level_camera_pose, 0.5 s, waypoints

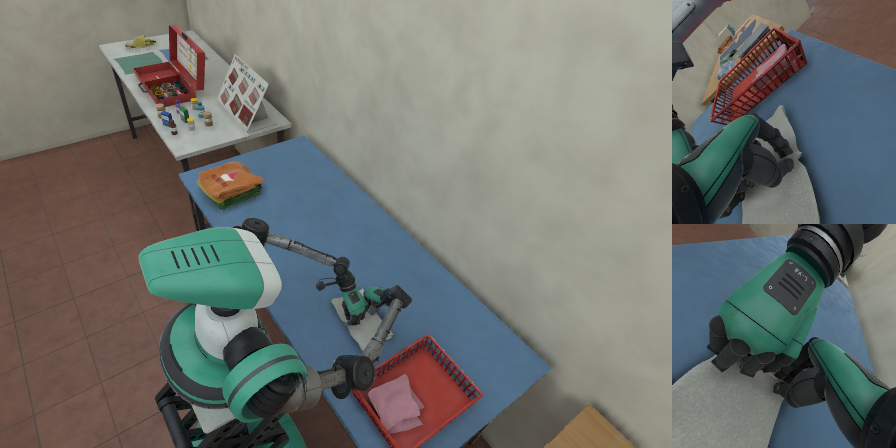R 229 1362 933, 0 100 0, -57 0 82, 2, tips 15 36 125, 21 52 126, 2 52 126, -13 47 122, -28 49 109. L 153 1363 882, 0 100 -1, -56 0 83, 1, tips 15 -36 123, 21 -53 125, 9 -52 126, -13 -50 123, -27 -49 109. Base. Camera 1395, 5 70 71, 100 -7 0
R557841483500600500443500582002t500500500i500500500m500500500r500500500l500500500 L538841471500600499444500583001t500500500i500500500m500500500r500500500l500500500 B500500500

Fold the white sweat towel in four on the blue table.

R558834483500600500443500582000t506542477i497474487m502489494 L538834470499600500444499583000t505463481i499521490m497515494r501507496
